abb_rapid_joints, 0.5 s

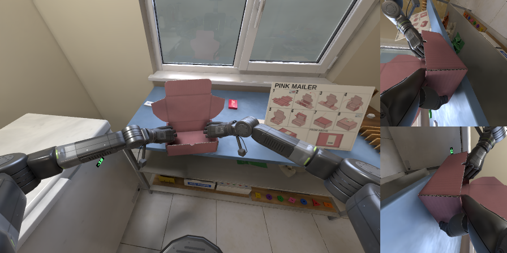R joints 72 32 -79 81 81 -36 -69, 615 -54 24, 63 6 -77, -12 99 -2, 6, tips 12 41 123, 21 62 124, 4 62 124, -12 63 121, -27 64 109. L joints 68 54 -81 105 48 -31 -25, 563 177 27, 64 13 -75, -22 97 -2, 5, tips 10 -40 124, 21 -59 125, 4 -61 124, -13 -61 121, -28 -61 109. Torso joints 231. Base. Head 6 38. Camera 123 9 544, 72 8 -69, 11 -99 -1
T_ROB_R: MoveAbsJ [72.1,31.9,-78.5,81.5,81.3,-35.8,-68.6], vmax, fine, tool0;
T_ROB_R: g_MoveTo 5.7;
T_ROB_R: Set_thumb [11.9,41.1,123.4];
T_ROB_R: Set_index [21.2,61.7,123.8];
T_ROB_R: Set_middle [3.9,61.9,124.2];
T_ROB_R: Set_ring [-11.6,63.0,121.3];
T_ROB_R: Set_little [-27.4,64.0,108.7];
T_ROB_L: MoveAbsJ [68.0,53.8,-80.8,104.7,47.6,-30.6,-25.4], vmax, fine, tool0;
T_ROB_L: g_MoveTo 4.9;
T_ROB_L: Set_thumb [10.4,-39.9,124.1];
T_ROB_L: Set_index [20.6,-59.1,125.0];
T_ROB_L: Set_middle [4.2,-60.5,124.2];
T_ROB_L: Set_ring [-12.5,-61.4,121.2];
T_ROB_L: Set_little [-28.3,-60.9,109.3];
Set_torso [231.5];
Set_base [0.0,0.0,0.0];
Set_head [6.1,38.1];

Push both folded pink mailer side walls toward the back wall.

T_ROB_R: MoveAbsJ [71.8,32.1,-78.3,81.6,81.8,-35.3,-69.6], vmax, fine, tool0;
T_ROB_R: g_MoveTo 0.0;
T_ROB_R: Set_thumb [11.9,48.1,121.4];
T_ROB_R: Set_index [21.2,62.6,123.9];
T_ROB_R: Set_middle [4.0,57.4,122.7];
T_ROB_R: Set_ring [-12.1,61.6,120.9];
T_ROB_R: Set_little [-27.6,64.7,108.8];
T_ROB_L: MoveAbsJ [68.2,53.2,-82.0,103.4,46.6,-29.9,-27.8], vmax, fine, tool0;
T_ROB_L: g_MoveTo 0.0;
T_ROB_L: Set_thumb [16.5,-54.7,119.0];
T_ROB_L: Set_index [20.3,-52.1,122.7];
T_ROB_L: Set_middle [4.2,-58.1,123.6];
T_ROB_L: Set_ring [-12.4,-60.2,121.1];
T_ROB_L: Set_little [-27.2,-59.8,109.3];
Set_torso [230.7];
